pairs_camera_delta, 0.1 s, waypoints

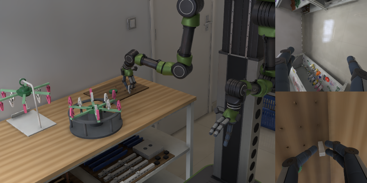R -55 -25 2282, 13 93 34, 69 16 -71, 19, tips 0 -18 146, 12 17 146, -12 17 146. L 368 209 1520, -47 87 -15, 54 42 73, 126, tips 0 75 145, 12 -74 147, -12 -74 147. Base. Camera 955, -5 -91 -41

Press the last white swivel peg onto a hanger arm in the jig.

R: position x=+1 y=+13 z=+6 rotation rx=-0.3 ry=+0.4 rz=+0.3 grip=-1 thumb thumb_x=+0 thumb_y=+0 thumb_z=+0 index index_x=+0 index_y=+0 index_z=+0 middle middle_x=+0 middle_y=+0 middle_z=+0 | L: position x=+0 y=+0 z=+0 | base forward=+0 left=+0 turn_left=+0.0
